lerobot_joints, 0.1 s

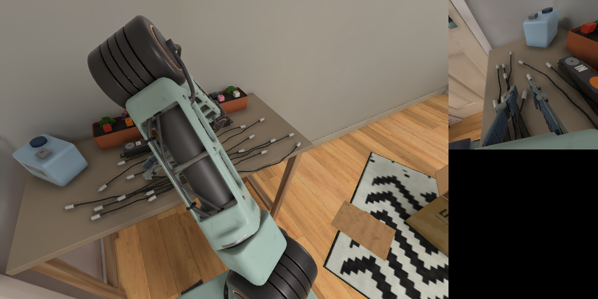R joints -24 42 -45 116 83 87 29, 481 141 830, 9 82 -56, 99 -11 -1, 32. Torso joints 210. Base. Camera -7 100 1348, 63 -30 -71, -43 -90 0
{"j1.pos": -24.2, "j2.pos": 42.3, "j3.pos": -44.8, "j4.pos": 115.6, "j5.pos": 82.6, "j6.pos": 87.5, "j7.pos": 28.9, "grip.pos": 23, "t1.pos": 210.3, "forward.pos": 0.0, "left.pos": 0.0, "turn_left.pos": 0.0}

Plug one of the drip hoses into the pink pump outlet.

{"j1.pos": -28.8, "j2.pos": 38.4, "j3.pos": -48.0, "j4.pos": 121.7, "j5.pos": 86.0, "j6.pos": 81.7, "j7.pos": 31.9, "grip.pos": 23, "t1.pos": 209.7, "forward.pos": -0.3, "left.pos": 0.2, "turn_left.pos": 0.0}
